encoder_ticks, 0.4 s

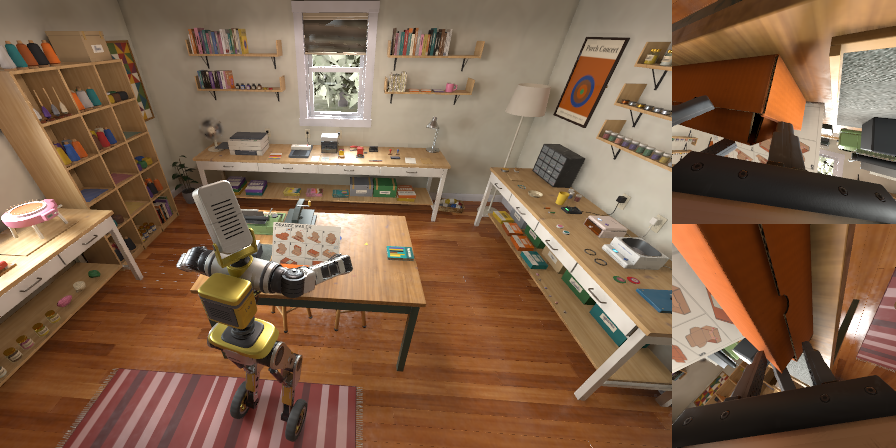R joints 72 28 -118 126 4 -54 21, 332 34 95, 46 57 -68, -75 -15 -64, 50. L joints 32 51 -91 131 -28 -67 87, 361 109 84, 82 -25 -52, 29 96 0, 0. Torso joints 433. Base. Camera -634 -618 1234, 79 25 -56, 31 -95 0
2873,2369,700,3487,2095,1436,2285,50,2407,2627,1016,3535,1724,1290,3034,0,433,0,0,2048

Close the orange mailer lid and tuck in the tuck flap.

2843,2359,691,3439,2111,1475,2281,49,2409,2625,1014,3529,1733,1291,3031,4,433,0,0,2048
